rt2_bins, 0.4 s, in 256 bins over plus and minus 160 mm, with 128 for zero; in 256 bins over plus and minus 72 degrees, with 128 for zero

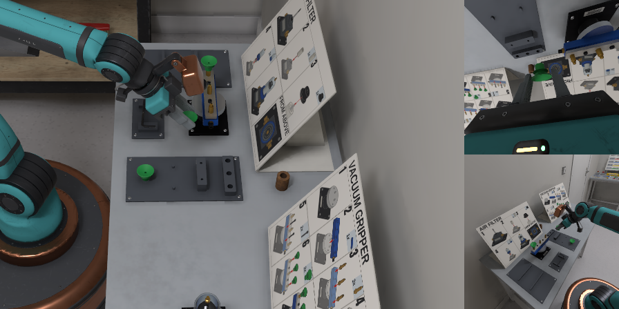R 477 -137 158, 65 -4 -76, 6 100 0, 38. Camera 343 -1339 1370, 13 66 -74, 99 -12 7

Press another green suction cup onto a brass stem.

0 156 191 129 128 128 128 190
